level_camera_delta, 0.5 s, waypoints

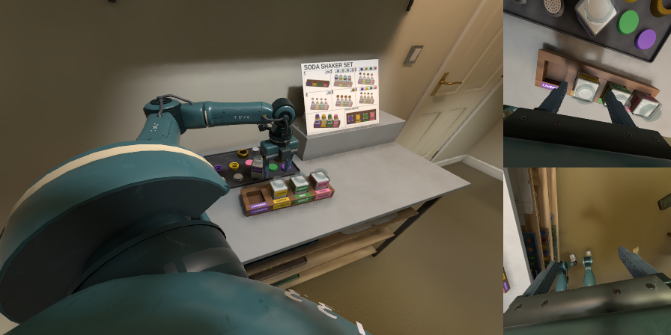R 522 232 26, 0 100 0, 59 0 -81, 110. L 87 383 441, 2 100 0, 93 -2 36, 70. Base. Head 54 40. Camera 512, 0 64 77, 100 0 0

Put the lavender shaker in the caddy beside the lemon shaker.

R500500500 L454507591499421501500 E499500
